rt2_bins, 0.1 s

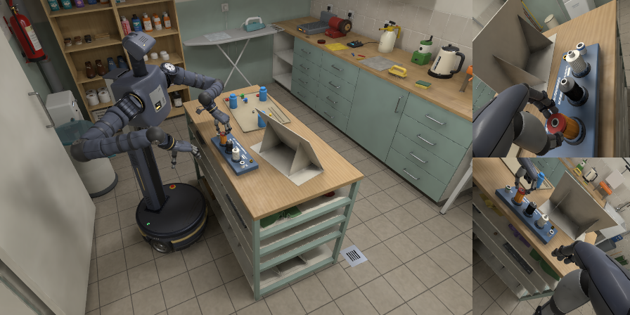R 432 -363 1093, 0 0 -100, 56 83 0, 96, tips 15 -12 123, 21 106 124, 4 106 125, -13 107 122, -28 104 102. L 458 65 966, 2 -1 -100, -99 16 -2, 29, tips 14 -24 125, 24 -68 125, 6 -68 125, -10 -43 56, -22 -42 51. Base. Camera 994 -1260 1930, -26 73 -63, 96 29 -5

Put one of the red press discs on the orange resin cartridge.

0 128 128 128 128 128 128 0 128 128 128 128 128 128 128 128 128 128 128 128 128 128 128 128 128 128 128 128 128 173 128 130 128 128 126 128 128 126 128 128 128 128 128 128 128 128 128 128
